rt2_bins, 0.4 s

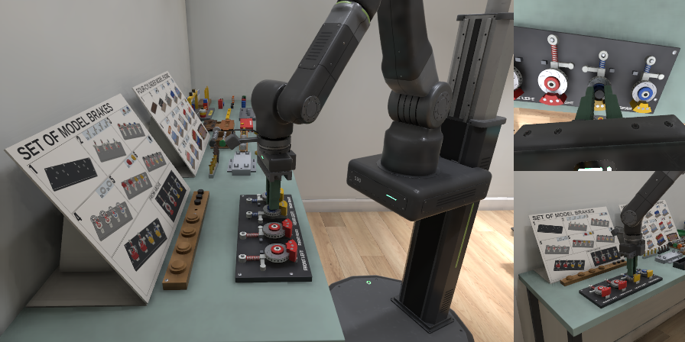R 505 26 55, 0 0 -100, -22 -98 0, 15. Base. Camera 825 612 405, -40 -83 -38, -90 43 0

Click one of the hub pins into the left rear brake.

0 128 128 124 128 128 128 254 128 128 128
